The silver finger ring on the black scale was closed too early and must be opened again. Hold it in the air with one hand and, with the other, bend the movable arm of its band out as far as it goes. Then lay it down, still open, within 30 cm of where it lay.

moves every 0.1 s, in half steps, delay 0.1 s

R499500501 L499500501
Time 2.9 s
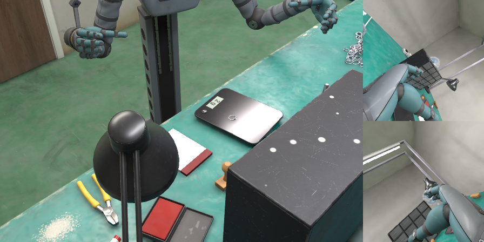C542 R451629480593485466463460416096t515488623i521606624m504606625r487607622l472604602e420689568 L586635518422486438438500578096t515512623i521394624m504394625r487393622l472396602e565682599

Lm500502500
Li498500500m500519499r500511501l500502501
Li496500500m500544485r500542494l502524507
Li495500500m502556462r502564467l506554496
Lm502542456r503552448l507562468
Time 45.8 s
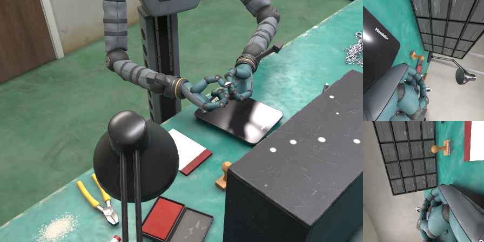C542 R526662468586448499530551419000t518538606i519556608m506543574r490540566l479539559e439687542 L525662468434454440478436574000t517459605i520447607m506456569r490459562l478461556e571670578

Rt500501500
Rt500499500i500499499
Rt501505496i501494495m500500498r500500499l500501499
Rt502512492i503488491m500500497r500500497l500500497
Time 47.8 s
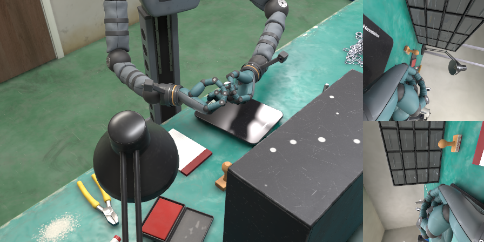C542 R525662468585451519543544421000t518540606i520551608m507543569r490541561l478540555e441685538 L525661468431443455490446583000t518459606i519447608m506456569r490459562l478461556e575660572

R494498500500500503500t500506497i500495497 Lt500497499
Rt500507496i500494496 L503500503
Rt501507496i501493496 Li500504497
Rt501508496i502492495 L503500503501500499500
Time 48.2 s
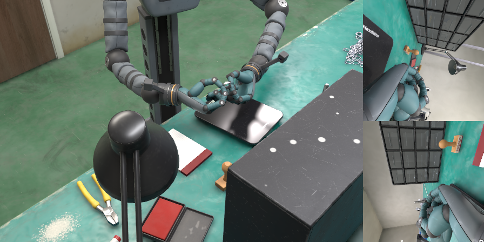C542 R525662468585452520543544421000t517540606i519551609m507543569r490541561l478540555e440684537 L525661469431443455490446583000t518459606i519446608m506456569r490459562l479461556e575660572

L503500503504504493500t501497498i501505497
R493498499499500501500t501509495i502491494m500501499r500500499l501500499 L503500503504506487500t501496498
R491498497t501510494i502490493 L504498504504506484500t501495497i501506496r500500499l500500499
L506500503507506484500
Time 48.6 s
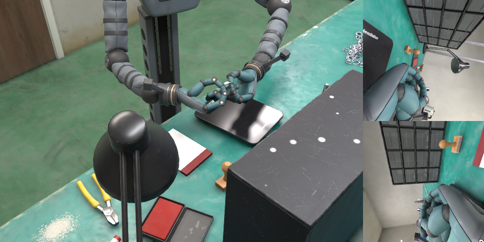C542 R524662468586453520543544421000t518540607i519551609m507544568r490541561l479540555e440684537 L525661469426448457490445583000t518459606i519446609m506456569r490459562l479461556e577656571

Rt502511493i503489492m500500499r500501499 L506500503i501507495m500500499
Lt501494497i502508495l500499499
Rt502512492i502488491m500500499r500501499l500500499
Rt503513491i503487490m500500499r500500499 Lt501493496i502509494m500500499r500499499
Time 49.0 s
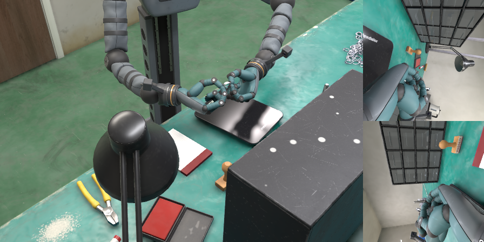C542 R524662468586453521543544421000t517540607i519551609m507544567r490542560l479540554e440684536 L526661469423453457489443582000t518458606i519446609m506456569r490459561l479460555e579652570

R493498499499500501500 L504502501500500497500
R493498499497498500500t503514491i503486490m500500498r500500499l500501499 L504502501501508490500t502491495i501511493m500500499
R494498497497494497500 L503500503502514483500e506442473
R497498500497492497500t503515490i504485489r500501499 L503500503502518483500t502491495m500500499r499500499l500500499
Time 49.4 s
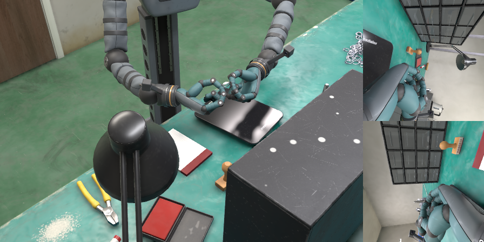C542 R523662468585453522544543421000t517540607i519551609m507544566r490542559l478541553e440684536 L526662469419457461490444582000t517458605i520448607m506456568r490458561l479460555e580649569

R499498501497492497500t503516489i504485488l500500499 L501500501502520483500t502490495i502510494m500500499r499500498e492438465
R499498501497492497500 L497500503504520481500t502490494i502510493m500500499e484432461
R497498500497492497500t503517488i504484487m500501499r499500499 L499498501504518481500t502489494i502511493m500500499l501500499e473424456
R497498500496492499500 L500500503504518484500t502488493i502512492m500500499e459426448
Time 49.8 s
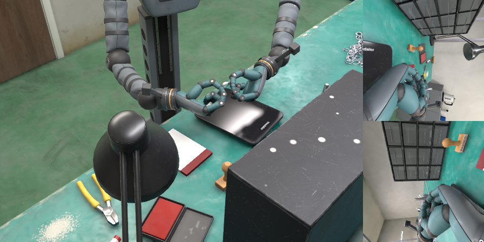C542 R523662468583452529550540424000t517540607i519551609m507544565r490543558l478541552e442683534 L526662469409469472494443582000t517457605i520448608m506456567r490458559l478460554e579635562

R499498501496492499500t503518487i504483486m500500498r500500498l500501499 L501498501504518484500m500500499r500499499e443432447
R497498503 L501498501501512487500t502492495i501509494m500500497r500499497l500499498
L500498503t501497498i500504498
Lt501500499i500501499m500500497l500499498
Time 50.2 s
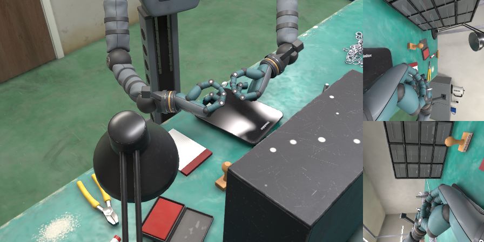C542 R523662468581452533554538425000t517540607i519551609m507545563r490543556l478542551e443681532 L526662469404479482497442581000t517457606i520448608m506456564r490458557l478459552e571621553

Lt501500499m500500501r500500501l501500500
Lt501500499i501500499m500500503r500500502l501501502
Lr500501503
R500498503 L500502503i500501499m500500503l500501502
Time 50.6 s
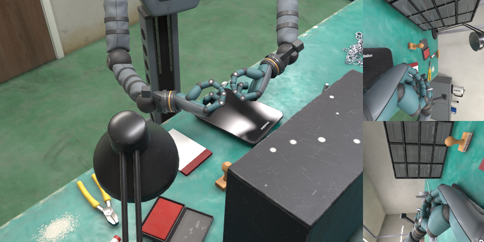C542 R523662468581452533554538425000t517540607i519551609m507544563r490543556l478542551e443681532 L526662469404479482497442581000t517459605i520447608m506456565r490458558l479459552e571621553

Lt500499500l500500502
L499500504r500500501
L499500504m500500501
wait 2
R500496500495490512500 L502498504496494496500i500501500m500500501r500500501l501501501
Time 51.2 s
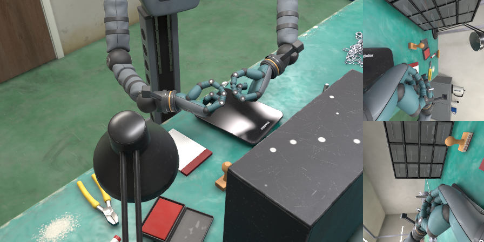C542 R523662468581452533554538425000t517540607i519551609m507544563r490543556l478542551e443681532 L526663470404479482497442581000t517459605i519447607m506456568r490458560l478459555e571621553

R500494500490484523500 L506496505493488490500t500503500i499497500m500500502r500500502l501501502
R499494499488482527500 L507496507491486486500t500508501i499493500m500500505l501501504e525498523
R500494500488482527500 L506496505491486486500t500509501i499492500m500500505r500500502l500501504e528508526
R503492500488482527500 L506496505492484488500t500506501m500501504r500500502e525506526
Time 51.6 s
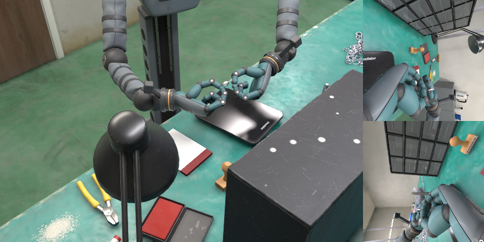C542 R523662468583465544556541428000t517540607i519551609m507544563r490543556l478542551e440676525 L528662470404484476488446583000t517462605i519444608m506456570r490459562l479460557e575620557

R503492500488482527500 L504494507495484487500m500500502r500500502e522504523
R501494499487482526500 L502494507497484489500r500500502e519508521
R501494499487482526500 L500496506497482489500
R501492501488482527500 L497496503498482490500r500501501
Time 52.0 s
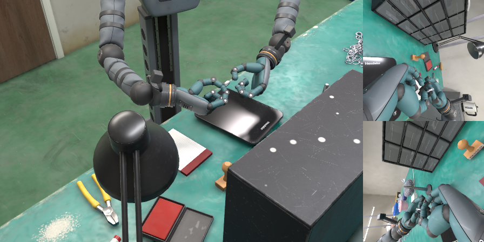C542 R524661467581487558556546432000t517540607i519551609m507544563r490543556l478542551e440666517 L529662470407492465473451583005t517467606i518438608m506456574r490459564l478461560e581621563

R503492503490482526500 L492496506501486490500r500501501e519558529
R503494503491486519500 L482498511503492491500e514586529
R503496503492490514500 L493498507501492493500e502592527
R501496501493492513500 L501494501498490493500t501499500e495572520
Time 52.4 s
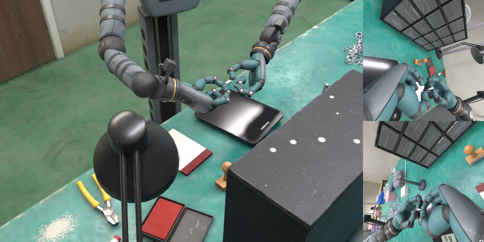C542 R524661467573506568556551435000t517540607i519551609m507544563r490543556l478542551e444656510 L527662470411499455461453579005t517468606i518438608m506456574r490460566l478461560e585634571

R500496503495492512500 L503494500498488496500
R500498503497494509500 L499494501500492497500
hold
hold
